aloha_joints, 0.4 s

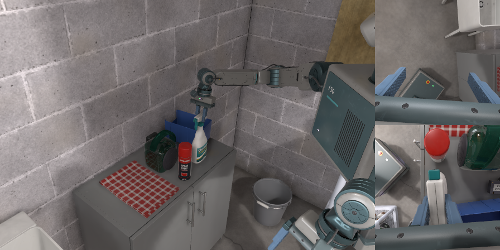R joints 1 66 101 -107 89 -41, 475 -540 289, 10 14 -98, 78 -62 -1, 24. L joints 4 103 137 -90 69 84, 414 383 488, 31 -5 -95, 54 -81 22, 110. Torso joints 933. Camera 689 735 1074, -10 -84 -54, -99 10 3
[0.068, 1.792, 2.400, -1.578, 1.199, 1.474, 1.00, 0.026, 1.151, 1.766, -1.859, 1.548, -0.718, 0.22, 0.933]

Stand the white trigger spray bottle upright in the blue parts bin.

[0.089, 1.752, 2.400, -1.589, 1.242, 1.469, 1.00, 0.027, 1.170, 1.778, -1.844, 1.547, -0.707, 0.00, 0.933]
